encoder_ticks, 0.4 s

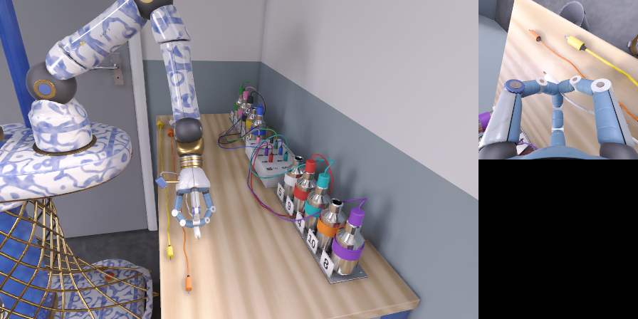R joints 4 46 -18 125 -91 24 -16, 390 -282 47, -1 -62 -78, 2 78 -62, 2, tips 0 -8 130, 9 3 132, -9 4 132. Torso joints 557. Base. Camera 319 -874 559, 25 85 -47, 97 -25 6
2095,2570,1839,3472,1018,2321,1863,2,0,-8,130,9,3,132,-9,4,132,557,0,0,2048

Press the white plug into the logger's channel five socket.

2221,2424,2018,3384,1456,2400,1472,0,0,-6,129,2,1,128,-2,1,127,557,0,0,2048
